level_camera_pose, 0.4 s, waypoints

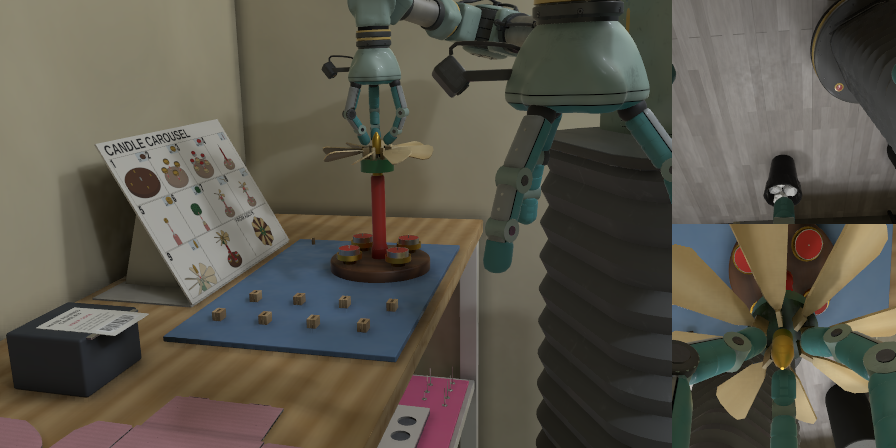R 64 141 1269, 0 100 0, 87 0 50, 28, tips 0 -22 146, 19 11 146, -19 11 146. L 168 134 522, 0 100 0, -15 0 99, 142, tips 0 82 147, 71 -41 147, -71 -41 147. Base. Camera 389, -1 23 97, 100 4 0
R516535567500600500587500550028t500500500i500500500m500500500 L542534381500600500485500599142t500500500i500500500m500500500 B500500500

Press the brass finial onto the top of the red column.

R516531567500600500587500550028m501500500 L542534380
